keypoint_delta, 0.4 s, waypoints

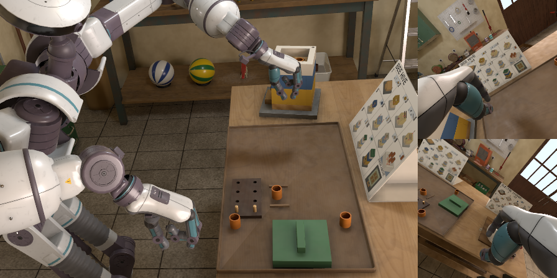R -148 772 732, -1 100 0, 100 1 -9, 21, tips 21 29 153, 23 86 155, 9 55 93. L 180 826 1407, 11 99 -1, -99 11 9, 0, tips 21 -44 153, 24 -73 155, 9 -55 93. Base. Camera 1054, -6 57 82, 99 10 0

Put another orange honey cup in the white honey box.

R500501500504500500495500500t500500500i500500500m500500500 L472548366498501499497501493t500500500i500500500m500501500 B500500500
